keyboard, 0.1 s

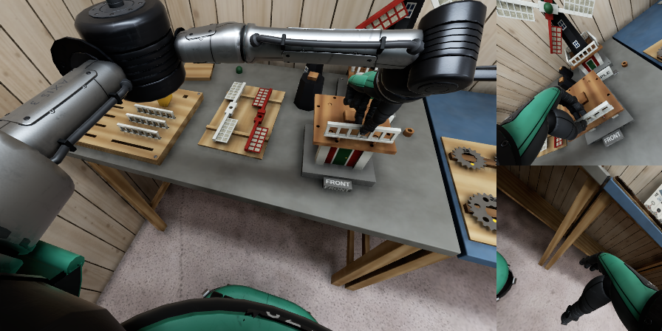R 451 647 -139, -1 100 1, 29 -1 96, 96, tips 15 -12 123, 21 106 124, 4 106 125, -13 107 122, -28 104 102. L 219 307 316, -1 100 1, -19 1 -98, 4, tips 15 -37 124, 23 -56 125, 6 -56 125, -10 -42 56, -22 -42 51. Base. Head 17 49. Camera 1316, -2 81 59, 100 3 0

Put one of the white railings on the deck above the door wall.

L> f1 x4
